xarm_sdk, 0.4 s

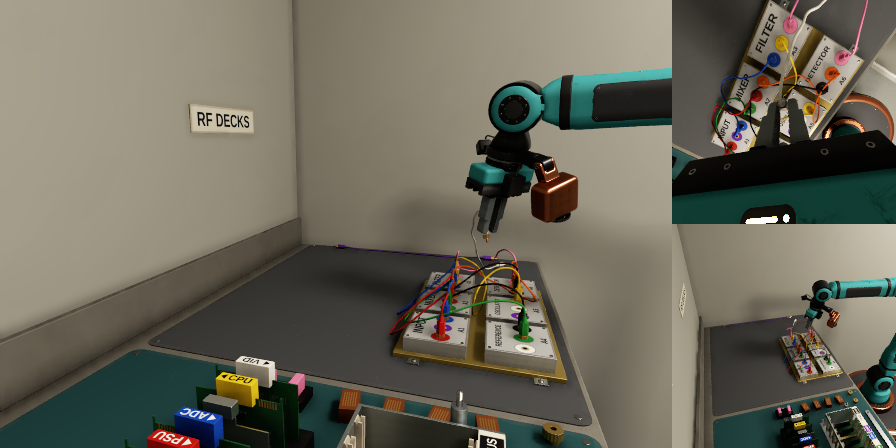R 536 -118 177, 17 -18 -97, -73 -68 0, 12. Base. Camera 520 740 342, 35 -92 -19, -93 -35 -1
arm.set_servo_cartesian([535.7, -117.9, 176.5, -180.0, -14.2, -47.0])
arm.set_gripper_position(96)
base.move(0.0, 0.0, 0.0)

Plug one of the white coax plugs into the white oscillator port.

arm.set_servo_cartesian([454.7, -53.8, 144.9, -180.0, -18.0, -25.2])
arm.set_gripper_position(3)
